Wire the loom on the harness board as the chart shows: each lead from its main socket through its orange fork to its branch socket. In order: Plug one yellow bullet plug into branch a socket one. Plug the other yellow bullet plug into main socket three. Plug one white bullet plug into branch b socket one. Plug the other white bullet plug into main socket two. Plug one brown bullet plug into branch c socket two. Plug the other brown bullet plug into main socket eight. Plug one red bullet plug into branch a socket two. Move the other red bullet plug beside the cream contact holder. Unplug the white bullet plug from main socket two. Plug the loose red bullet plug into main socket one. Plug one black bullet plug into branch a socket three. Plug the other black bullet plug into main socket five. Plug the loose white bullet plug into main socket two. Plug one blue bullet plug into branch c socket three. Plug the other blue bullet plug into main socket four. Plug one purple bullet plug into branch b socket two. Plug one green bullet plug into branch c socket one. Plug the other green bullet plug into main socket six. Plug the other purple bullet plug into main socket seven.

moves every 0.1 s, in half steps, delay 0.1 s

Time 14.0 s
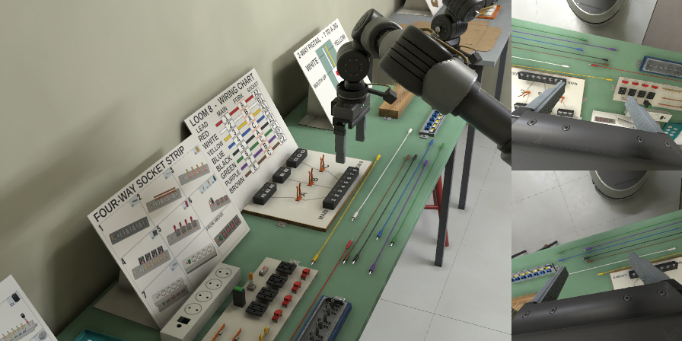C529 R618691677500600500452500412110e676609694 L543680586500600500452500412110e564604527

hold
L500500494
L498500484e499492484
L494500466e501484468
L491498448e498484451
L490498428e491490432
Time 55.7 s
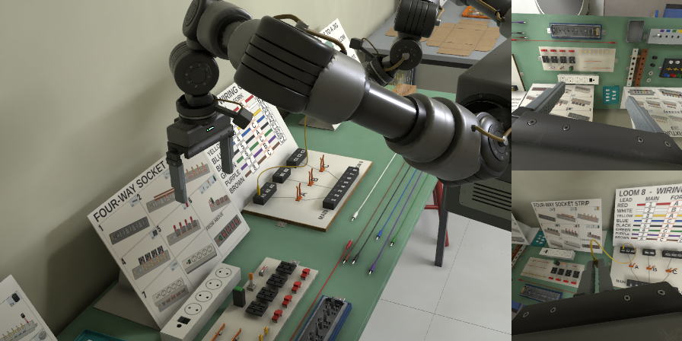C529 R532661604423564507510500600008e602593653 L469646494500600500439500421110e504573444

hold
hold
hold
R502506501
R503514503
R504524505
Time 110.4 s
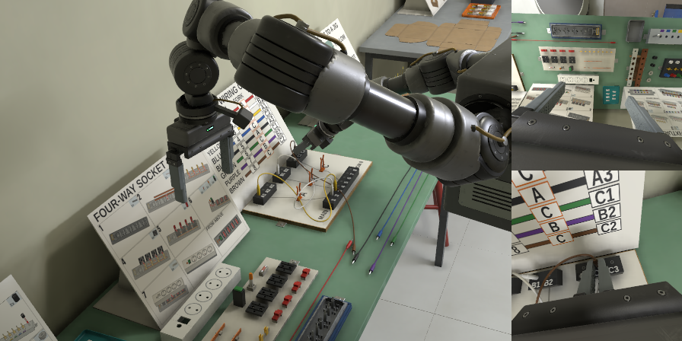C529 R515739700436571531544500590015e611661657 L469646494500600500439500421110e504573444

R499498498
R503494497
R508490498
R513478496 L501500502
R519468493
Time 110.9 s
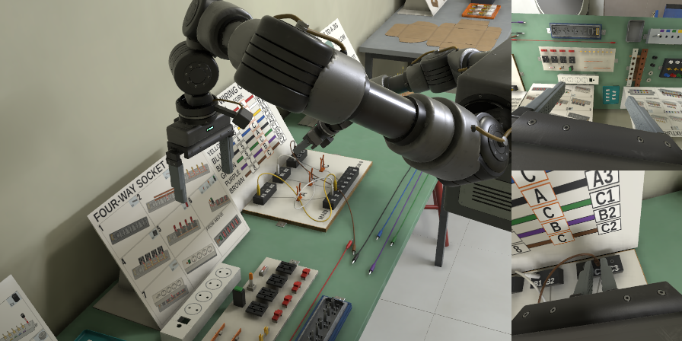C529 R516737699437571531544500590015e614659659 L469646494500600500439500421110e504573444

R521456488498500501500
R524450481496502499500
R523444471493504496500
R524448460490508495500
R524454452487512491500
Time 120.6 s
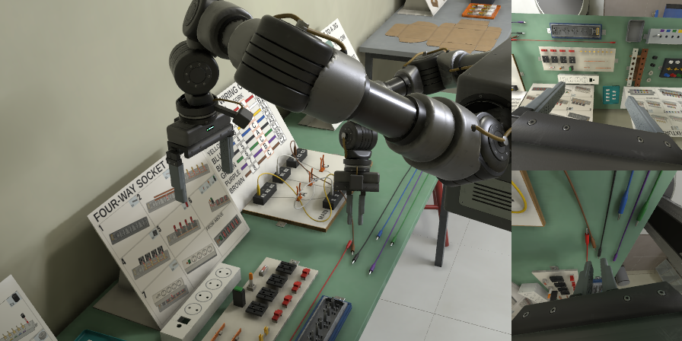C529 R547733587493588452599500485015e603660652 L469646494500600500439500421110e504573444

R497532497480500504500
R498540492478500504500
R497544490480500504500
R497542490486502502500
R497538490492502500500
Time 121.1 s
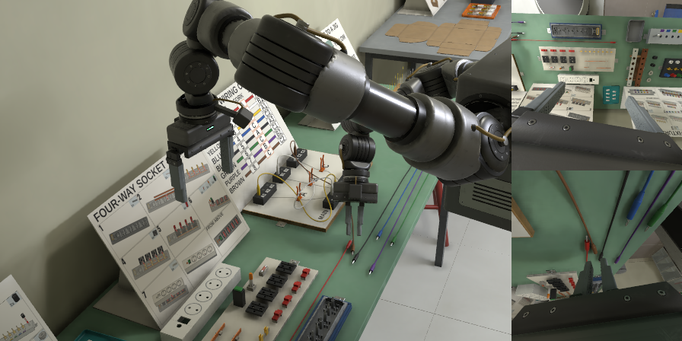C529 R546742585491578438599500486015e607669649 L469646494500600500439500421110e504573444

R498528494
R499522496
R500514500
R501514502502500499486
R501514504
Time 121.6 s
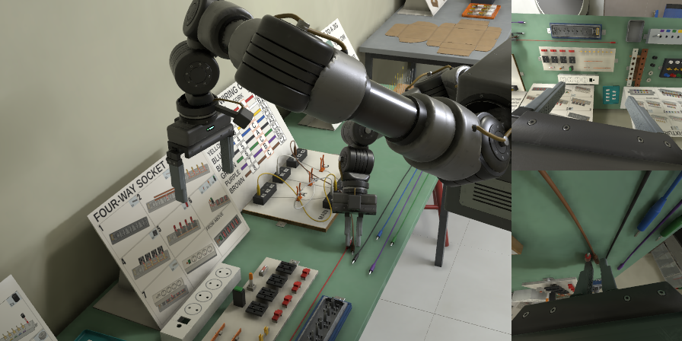C529 R546747584490576436599500485015e607671647 L469646494500600500439500421110e504573444

hold
hold
hold
hold
hold
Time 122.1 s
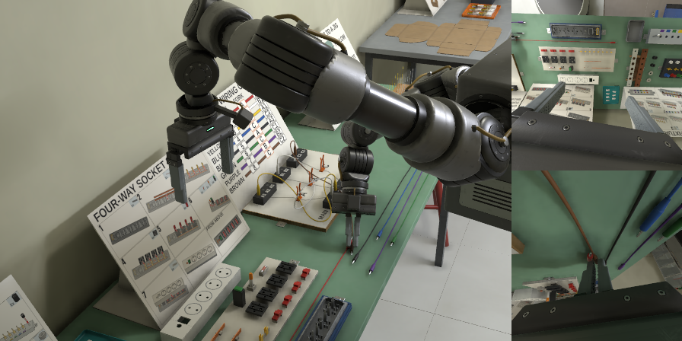C529 R546747584490576436599501485006e607671648 L469646494500600500439500421110e504573444

hold
R499500502500500500500
hold
hold
R502506499
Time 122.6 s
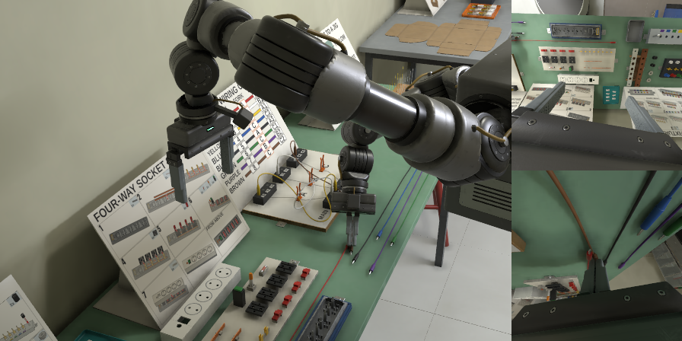C529 R545746584490576435599501485000e607671648 L469646494500600500439500421110e504573444

hold
R500500500500500500500
hold
hold
hold
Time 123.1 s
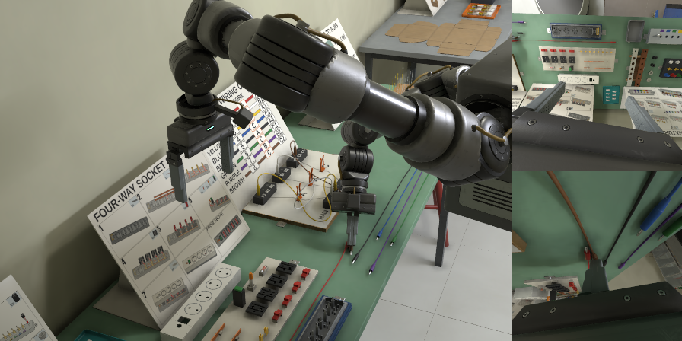C529 R545746584490575435599501485000e607671648 L469646494500600500439500421110e504573444

hold
R500500500
hold
hold
hold
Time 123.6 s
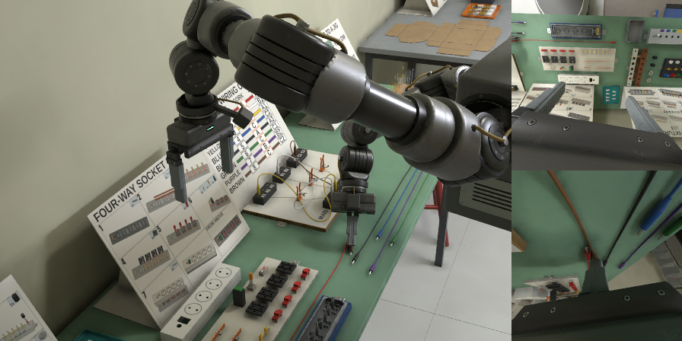C529 R545746584490575435599501485000e607671648 L469646494500600500439500421110e504573444

R500500500500500500515
hold
hold
hold
R502500499
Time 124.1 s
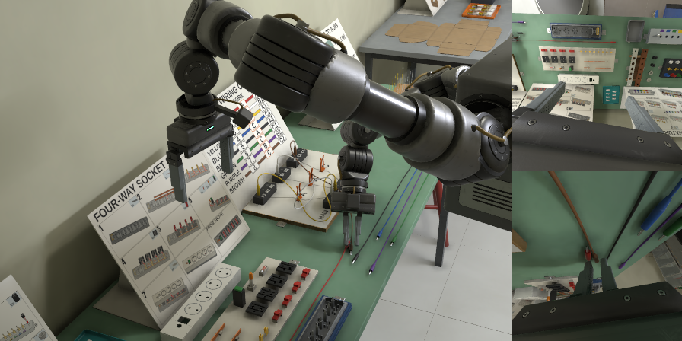C529 R545746584490576435599501485015e607671648 L469646494500600500439500421110e504573444

R506502500501500498500
R509500502503500497500
R506484500
R502474501
R500480500
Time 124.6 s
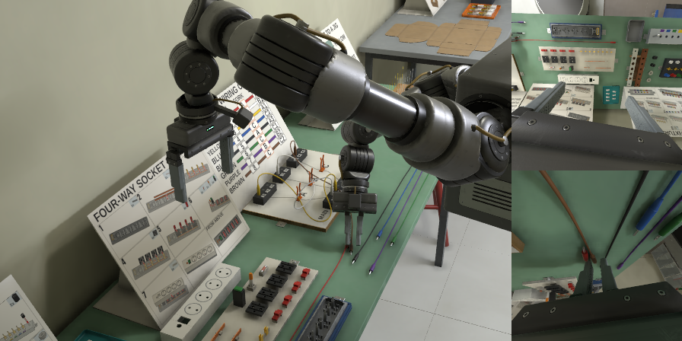C529 R546745584490577436599500485015e607670649 L469646494500600500439500421110e504573444

hold
hold
hold
hold
hold
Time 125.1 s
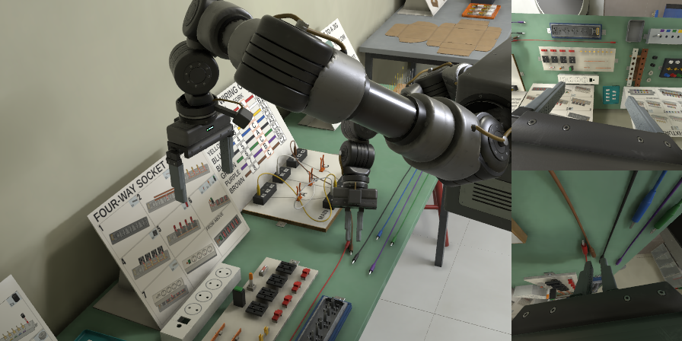C529 R546743584491577436599500485015e607669649 L469646494500600500439500421110e504573444

hold
R500498500
R501496502502500499500
R501490502506500498500
R501484504510500499500
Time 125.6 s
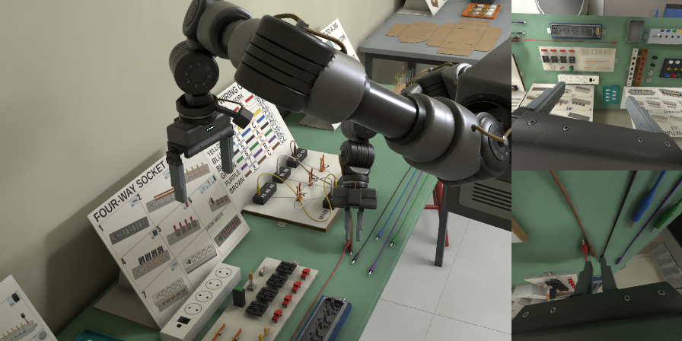C529 R546743584491577437599500485015e607669649 L469646494500600500439500421110e504573444

R500478506512500499500
R500472508516500498500
R502470506516500498500
R502470506516500498500
R502474508514500498500
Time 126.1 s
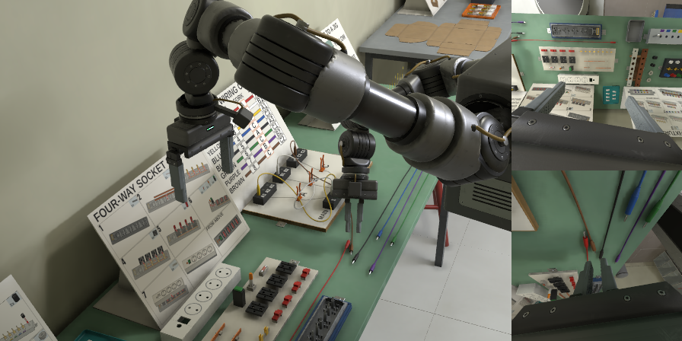C529 R547736586492584447599500485015e604663651 L469646494500600500439500421110e504573444

R502480506512500499500
R501488504508500498500
R501494502
hold
R500500500
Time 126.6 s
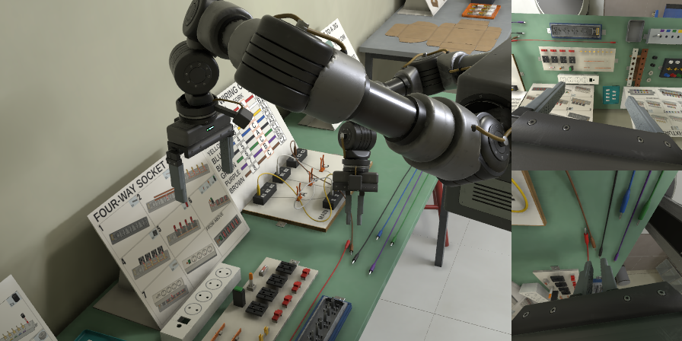C529 R547732587493588453599500485015e602660651 L469646494500600500439500421110e504573444

hold
hold
R499506498496500501500
R499512498492500502500
R499524498484500502500
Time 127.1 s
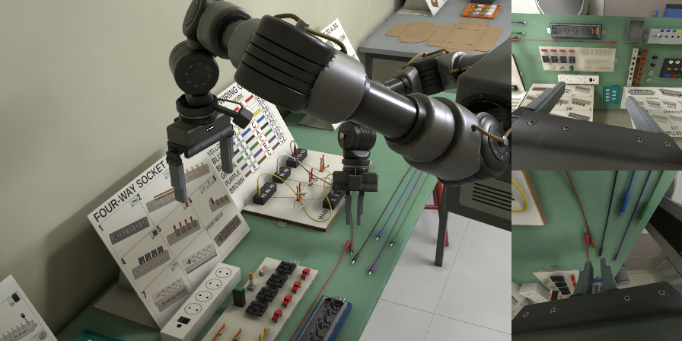C529 R546733587493587452599500485015e603661651 L469646494500600500439500421110e504573444

R498532499480500504500
R497540497478500504500
R496542493480500504500
R497542490486502502500
R497538490492500502500
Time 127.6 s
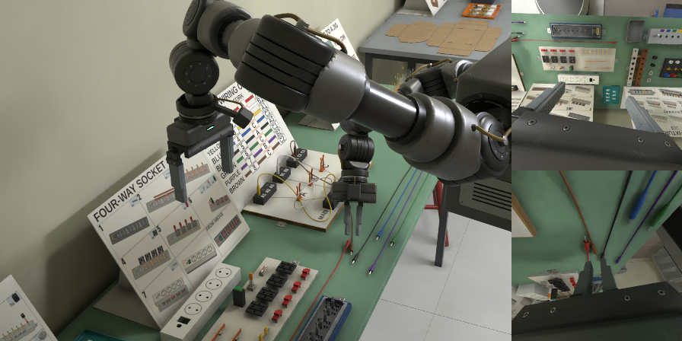C529 R546742586491578438599500485015e607669649 L469646494500600500439500421110e504573444

R498528494
R501522496500500500500
R500514500
R501514502
R501514502501502498485
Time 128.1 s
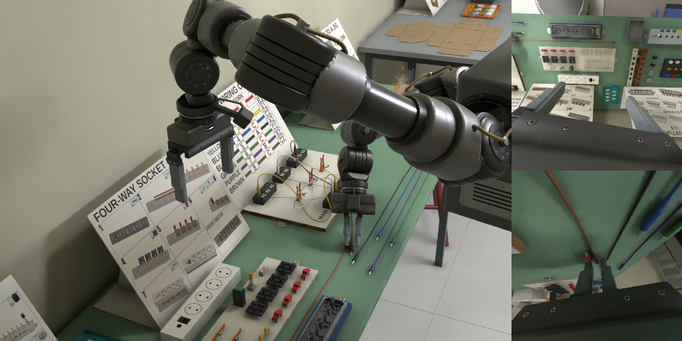C529 R545747584490576436599501485015e606672647 L469646494500600500439500421110e504573444

hold
R501514502501500498500
hold
R505514503
hold
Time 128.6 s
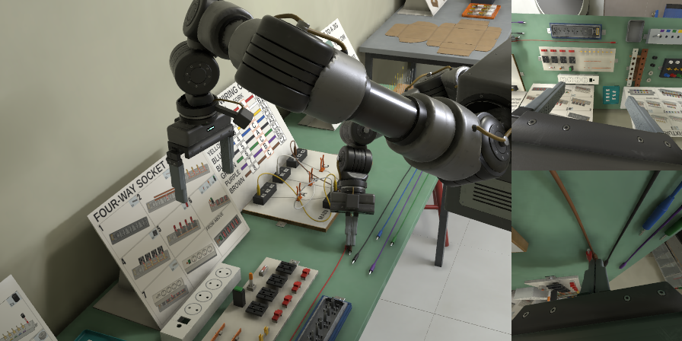C529 R545747584490576435599501485000e606672647 L469646494500600500439500421110e504573444

hold
hold
R499502502500500500500
hold
hold
hold
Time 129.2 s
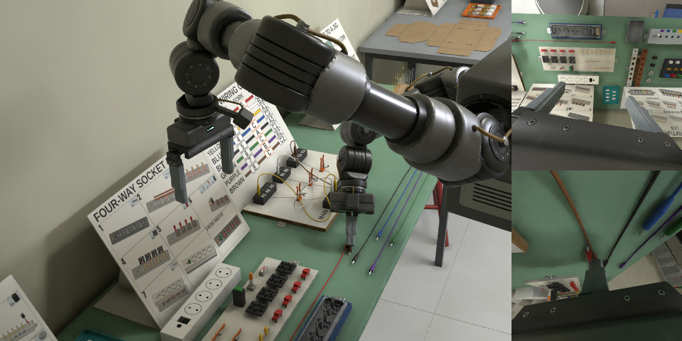C529 R544746584490575435599501485000e607672647 L469646494500600500439500421110e504573444

hold
R500500500500500500500
hold
hold
hold
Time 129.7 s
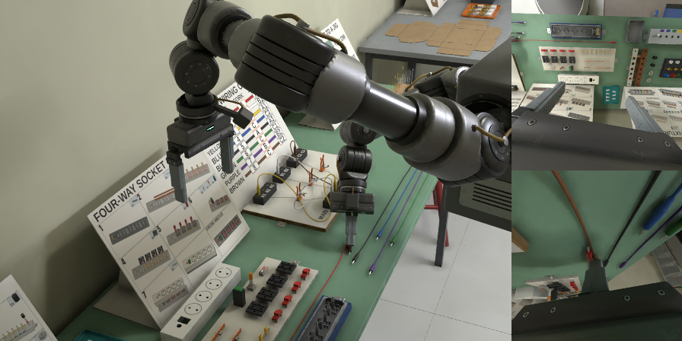C529 R544746584490575435599501485000e607672647 L469646494500600500439500421110e504573444

hold
hold
R500500500
hold
R500500500500500500515
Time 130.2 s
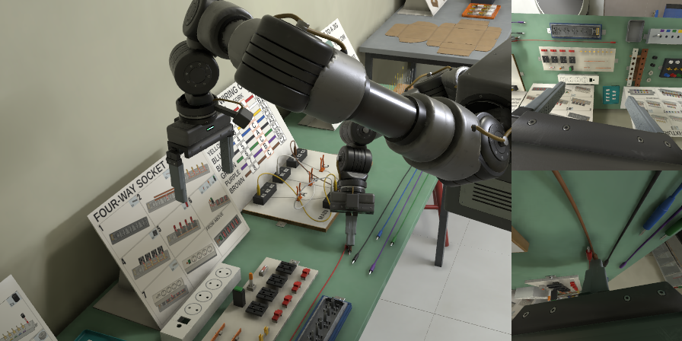C529 R544746584490575435599501485000e607672647 L469646494500600500439500421110e504573444

hold
hold
hold
hold
hold
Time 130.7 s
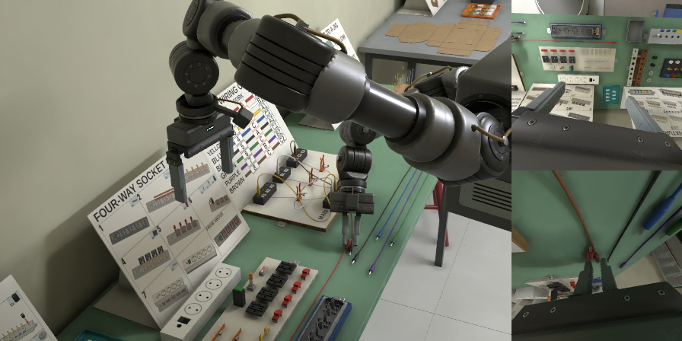C529 R544746584490575435599501485015e606672647 L469646494500600500439500421110e504573444

hold
R502502501502500499500
R506502500503500497500
R506492500503500497500
R504478501
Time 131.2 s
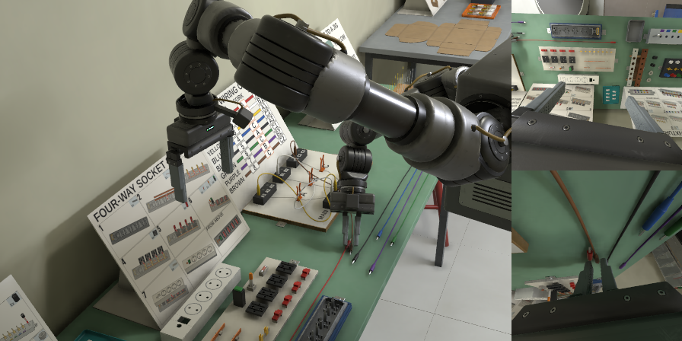C529 R545747584491576436599500485015e606671647 L469646494500600500439500421110e504573444

R501476502
hold
R502496499500500500500
hold
hold
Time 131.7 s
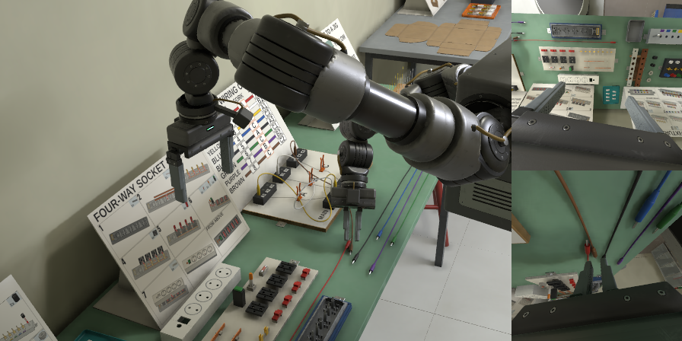C529 R545743584490577436599500485015e607670649 L469646494500600500439500421110e504573444

R500496500502500499500
R501492502506500498500
R501484504510500499500
R502478506514500498500
R500472506516500498500
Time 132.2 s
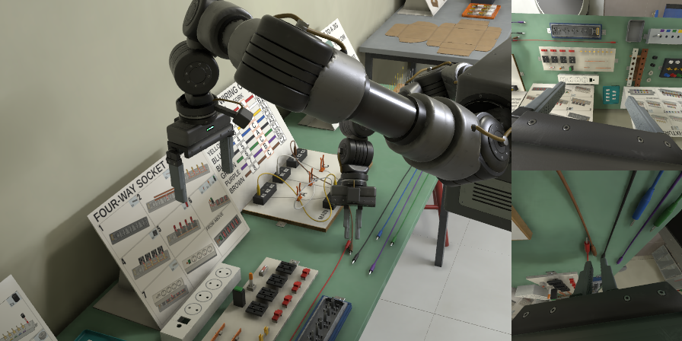C529 R546741585491580440599500485015e606667650 L469646494500600500439500421110e504573444

R500470506516500498500
R502470506516500498500
R502474508514500498500
R502480506512500499500
R501488504508500498500
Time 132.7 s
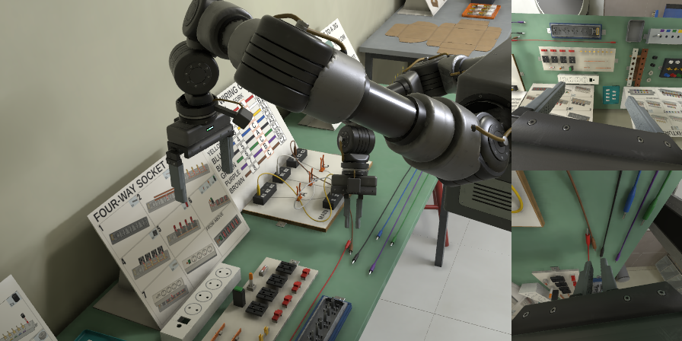C529 R546733587492587452599500485015e602661651 L469646494500600500439500421110e504573444

hold
R500498500
hold
hold
hold
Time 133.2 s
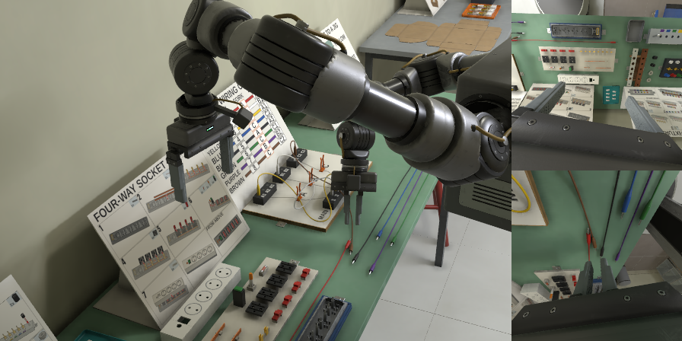C529 R546732587493588454599500485015e601660650 L469646494500600500439500421110e504573444

R500506500496500501500
R499512498492502502500
R499524498484504502500
R499532496478506504500
R500540494478506504500
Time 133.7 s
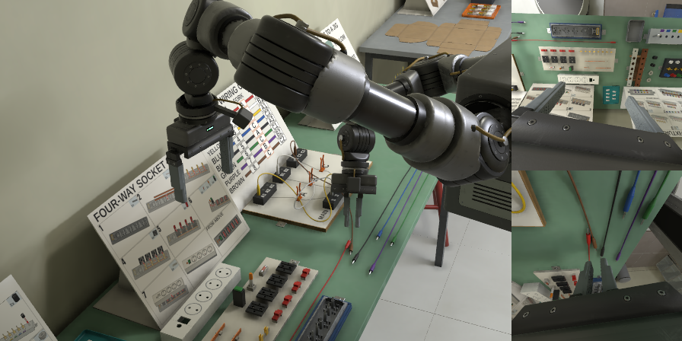C529 R546736586491584447599500483015e606665651 L469646494500600500439500421110e504573444

R498542492480504504500
R497542490487502504500
R497538490492502502500
R498530492
R499522496
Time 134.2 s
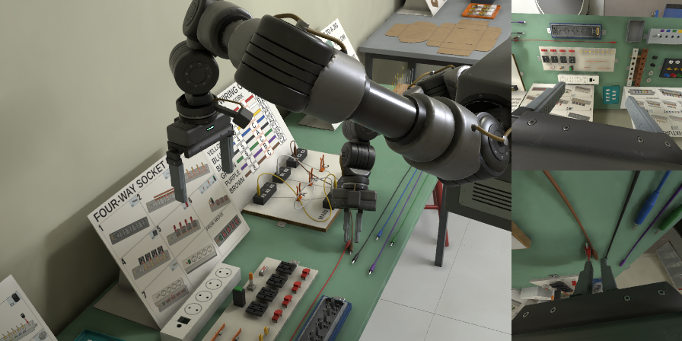C529 R545746584488577437598500480015e608673648 L469646494500600500439500421110e504573444

R502514499
R503514503
R504512505502500499485
hold
hold
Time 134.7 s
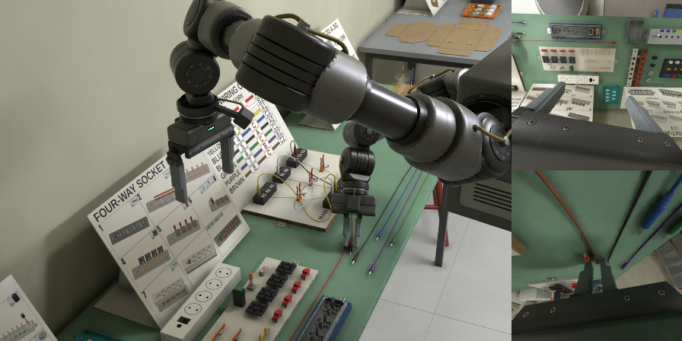C529 R545747583487576436598501481015e609674647 L469646494500600500439500421110e504573444

hold
hold
hold
hold
hold
R501500502500500500500
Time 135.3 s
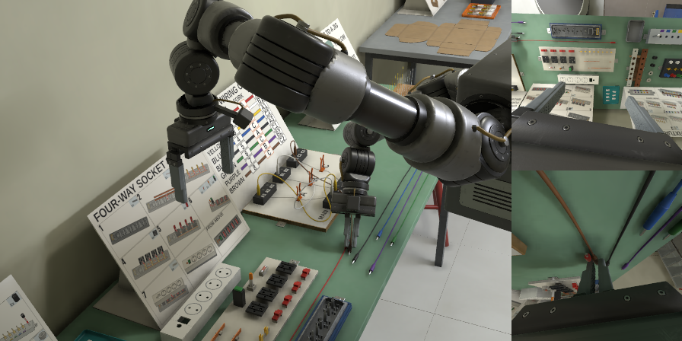C529 R544747584486576436598502481008e609674647 L469646494500600500439500421110e504573444

hold
hold
hold
R500500500500500500500
hold
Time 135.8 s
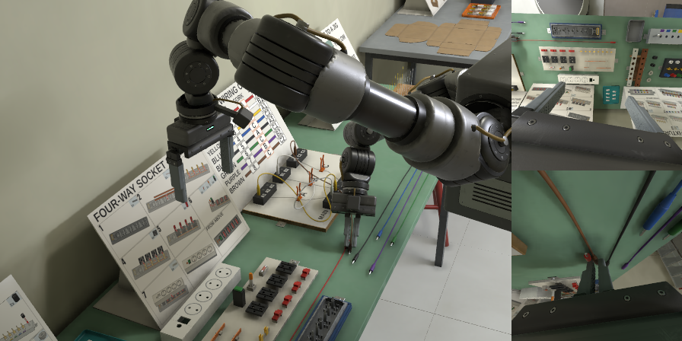C529 R544747584486576436598502481008e609674647 L469646494500600500439500421110e504573444

hold
hold
hold
R500500500500500500510
R500500500500500500507
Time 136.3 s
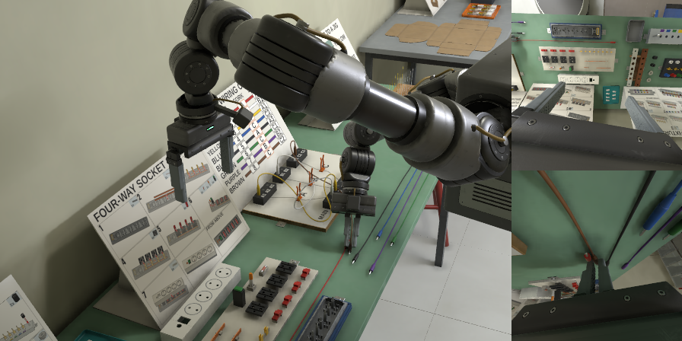C529 R544747584486575436598502481011e609674647 L469646494500600500439500421110e504573444

hold
hold
R502500501501500498500
R505498503
R505490503503500495500
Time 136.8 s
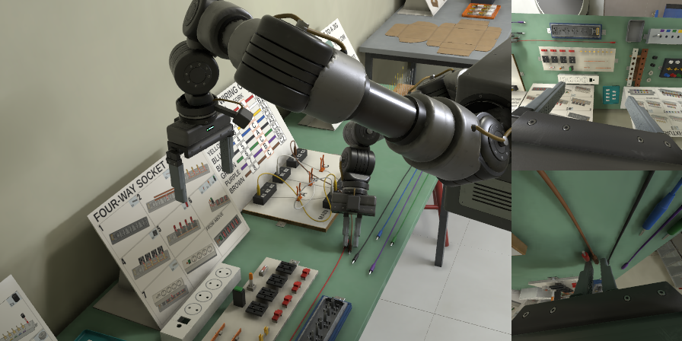C529 R545747584487576436598501481015e609673647 L469646494500600500439500421110e504573444

R502476501
R500472500
hold
hold
hold
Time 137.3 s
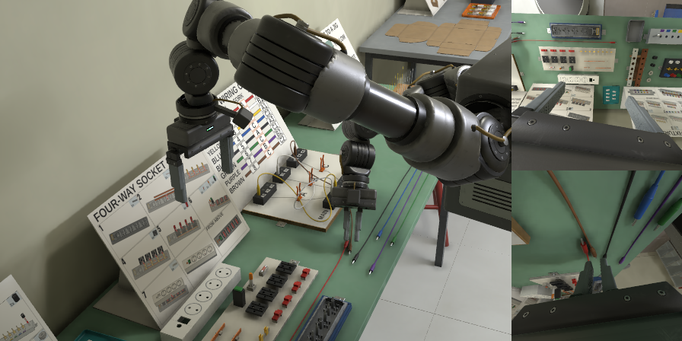C529 R545743584488577437598500481015e608671649 L469646494500600500439500421110e504573444

R500496500502500499500
R501490502504500501500
R501482504510500499500
R502476506514502498500
R502472506516500498500
R502472508515500496500
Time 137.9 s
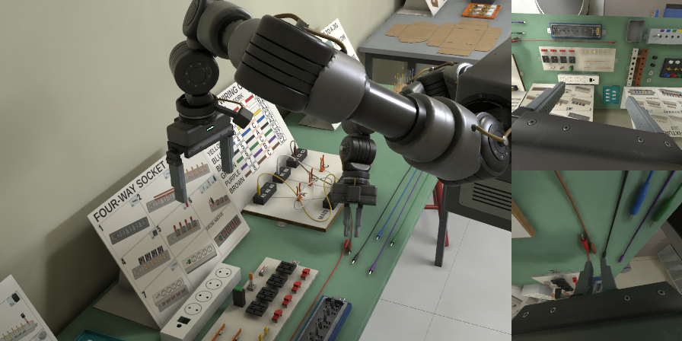C529 R545739585488581443598500480015e607668650 L469646494500600500439500421110e504573444

R502472506515500496500
R502474506513500496500
R501480504510500497500
R501486504508500498500
hold
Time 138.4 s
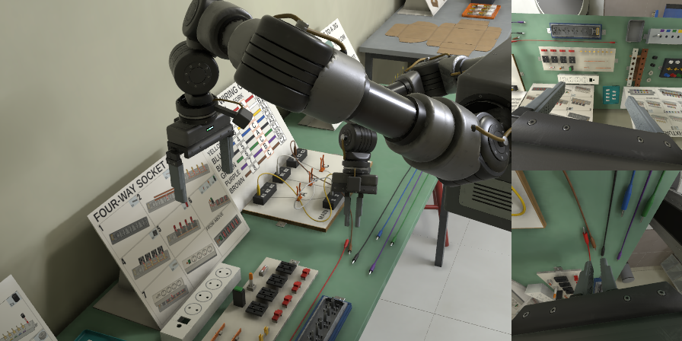C529 R546733586490588453598500480015e603662651 L469646494500600500439500421110e504573444

hold
hold
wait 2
R500504500496498501500
R498512501490498503500
R498524501485500504500
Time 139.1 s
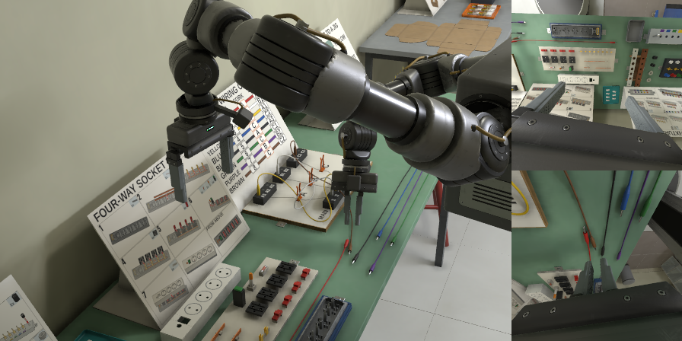C529 R546733587491588453598500481015e604663651 L469646494500600500439500421110e504573444

R498532499480500504500
R497540497478500504500
R496544495481500506500
R498544492487500504500
R498536492492500502500
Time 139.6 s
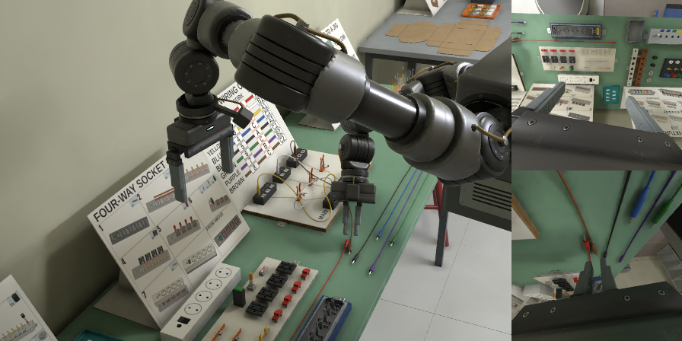C529 R545742586488578439598500481015e608671649 L469646494500600500439500421110e504573444

R498528492
R501522496
R501514498
R501512502
R501512504501500498486
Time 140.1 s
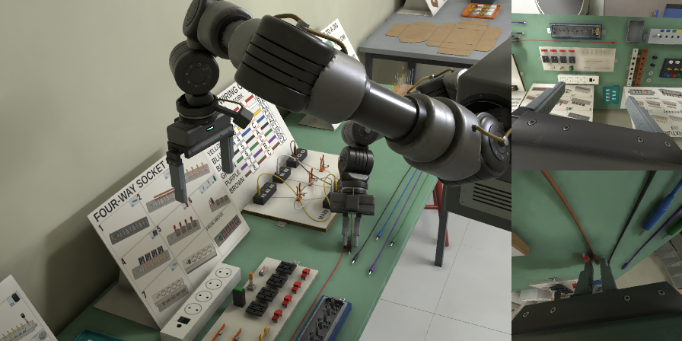C529 R544747584487576437598501481014e608674647 L469646494500600500439500421110e504573444

R501512504501500498500
hold
R505512503
hold
hold
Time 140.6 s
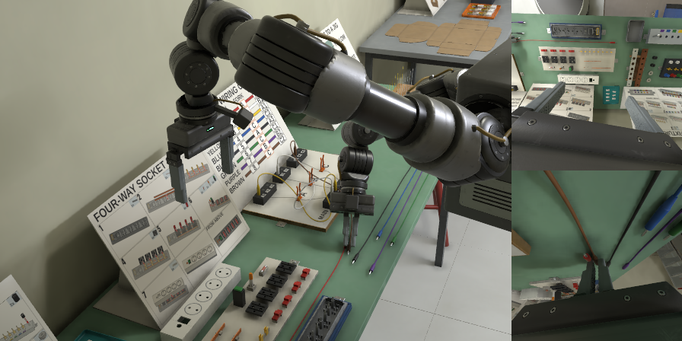C529 R544747584487576436598501481008e608674647 L469646494500600500439500421110e504573444

hold
hold
R498500501500500500500
hold
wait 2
R500500500500500500500
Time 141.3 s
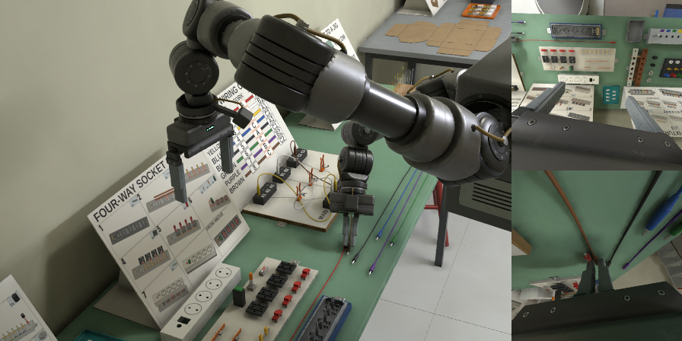C529 R544747584487576436598501481007e608674647 L469646494500600500439500421110e504573444

hold
hold
hold
hold
R500500500500500500510
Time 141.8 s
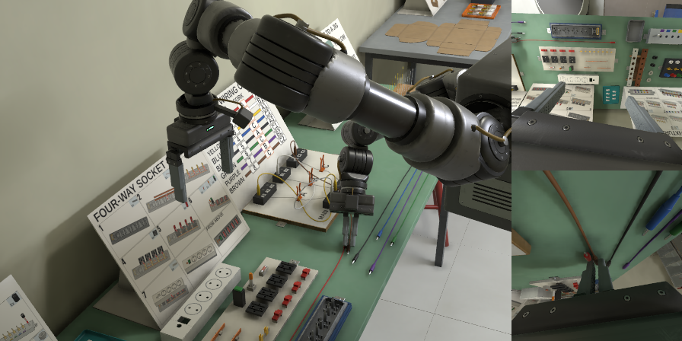C529 R544747584487576436598501481007e608674647 L469646494500600500439500421110e504573444

R500500500500500500508
hold
hold
R502500501502500499500
R505498503503500497500
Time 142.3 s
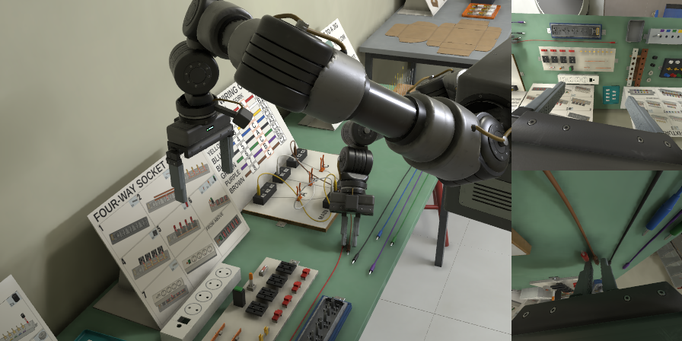C529 R544747584487576436598501481016e608674647 L469646494500600500439500421110e504573444

R507490502
R504476501
R502474499
R500484500
hold
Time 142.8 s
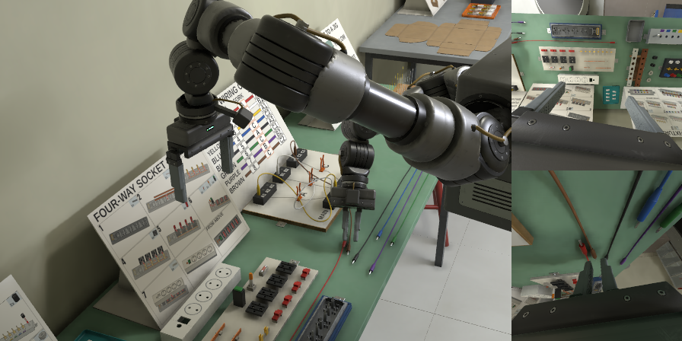C529 R545743585488577437598500481015e608672648 L469646494500600500439500421110e504573444

hold
R500496500502500499500
R501490502506500498500
R501482504510500497500
R502478506512500499500
R502474506514500498500
